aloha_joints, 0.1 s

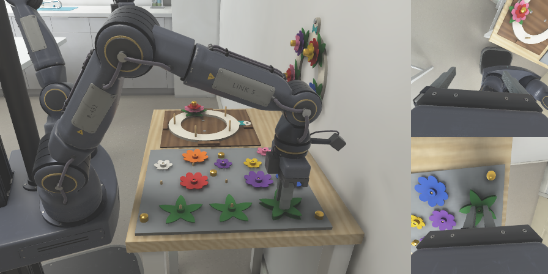R joints 11 27 -13 77 -13 70 -1, 489 -426 34, 0 0 -100, -31 -95 -1, 16. L joints -17 -11 -2 91 -20 104 10, 299 277 252, 0 0 -100, 0 -100 0, 110. Torso joints 400. Base. Camera 127 -875 473, 33 82 -47, 93 -37 1
[-0.291, -0.185, -0.034, 1.580, -0.356, 1.824, 0.181, 1.00, 0.192, 0.466, -0.233, 1.338, -0.227, 1.217, -0.012, 0.15, 0.400, 0.000, 0.000, 0.000]

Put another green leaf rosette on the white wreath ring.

[-0.291, -0.185, -0.034, 1.580, -0.356, 1.824, 0.181, 1.00, 0.190, 0.461, -0.232, 1.332, -0.227, 1.228, -0.013, 0.14, 0.400, 0.000, 0.000, 0.000]
